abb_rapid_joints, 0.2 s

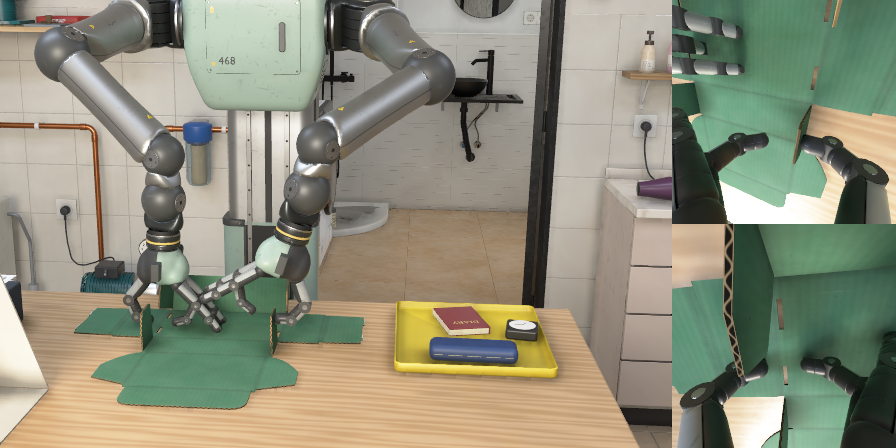R joints 84 15 -123 83 -58 -3 69, 515 -109 4, 0 -5 -100, -1 100 -5, 33, tips 0 -26 129, 23 103 129, 0 25 130, -23 104 128. L joints 77 25 -100 71 -58 6 47, 597 88 55, 1 -32 -95, -3 95 -32, 32, tips 0 26 129, 23 -102 130, 0 -24 131, -23 -101 130. Torso joints 891. Base. Camera 2025 313 595, -97 -7 -25, -7 100 1
T_ROB_R: MoveAbsJ [84.4,15.2,-123.0,83.1,-57.7,-2.5,68.7], vmax, fine, tool0;
T_ROB_R: g_MoveTo 32.7;
T_ROB_R: Set_thumb [0.0,-25.6,129.0];
T_ROB_R: Set_index [23.0,102.5,129.1];
T_ROB_R: Set_middle [0.0,24.7,130.4];
T_ROB_R: Set_ring [-23.0,103.7,127.9];
T_ROB_L: MoveAbsJ [76.6,25.3,-99.9,71.0,-57.8,6.2,47.3], vmax, fine, tool0;
T_ROB_L: g_MoveTo 32.4;
T_ROB_L: Set_thumb [0.0,26.5,129.3];
T_ROB_L: Set_index [23.0,-102.3,129.5];
T_ROB_L: Set_middle [0.0,-23.6,130.6];
T_ROB_L: Set_ring [-23.0,-101.4,130.3];
Set_torso [891.1];
Set_base [0.0,0.0,0.0];

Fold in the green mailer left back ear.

T_ROB_R: MoveAbsJ [83.3,11.6,-124.0,79.6,-59.9,-2.6,69.9], vmax, fine, tool0;
T_ROB_R: g_MoveTo 51.4;
T_ROB_R: Set_thumb [0.0,-25.5,129.1];
T_ROB_R: Set_index [23.0,87.4,140.4];
T_ROB_R: Set_middle [0.0,42.7,138.4];
T_ROB_R: Set_ring [-23.0,98.7,131.9];
T_ROB_L: MoveAbsJ [77.2,23.9,-101.2,69.2,-59.4,5.6,46.8], vmax, fine, tool0;
T_ROB_L: g_MoveTo 23.8;
T_ROB_L: Set_thumb [0.0,21.5,129.3];
T_ROB_L: Set_index [23.0,-101.9,130.2];
T_ROB_L: Set_middle [0.0,-18.6,130.6];
T_ROB_L: Set_ring [-23.0,-102.4,129.4];
Set_torso [890.1];
Set_base [0.1,0.0,0.0];
